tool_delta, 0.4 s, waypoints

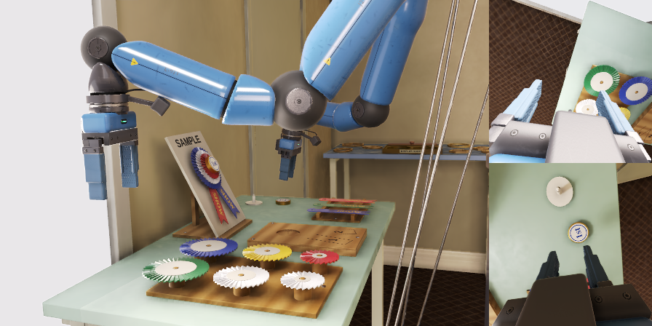R 129 273 1621, -15 99 7, 40 0 92, 44. L -222 147 821, 0 100 0, 27 0 96, 94. Base. Camera 375, 0 14 99, 100 4 0

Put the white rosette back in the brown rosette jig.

R611496556496521516491 L500500500 B500500500
